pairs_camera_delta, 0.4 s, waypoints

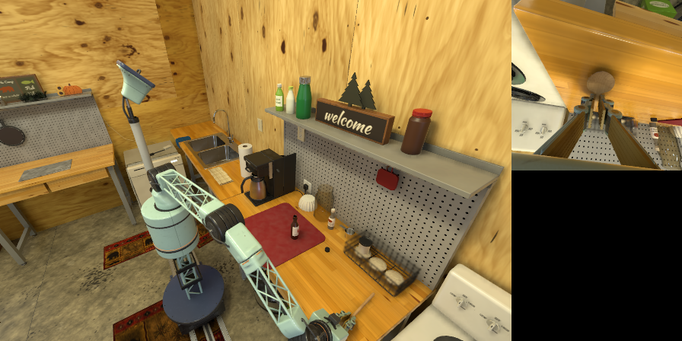R 395 628 986, 69 21 69, -59 -38 71, 9. Base. Camera 2033, -6 -86 -51

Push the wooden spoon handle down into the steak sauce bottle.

position x=-7 y=-51 z=-20 rotation rx=-0.2 ry=-0.8 rz=-0.3 grip=-9 | base forward=+0 left=-1 turn_left=+0.0
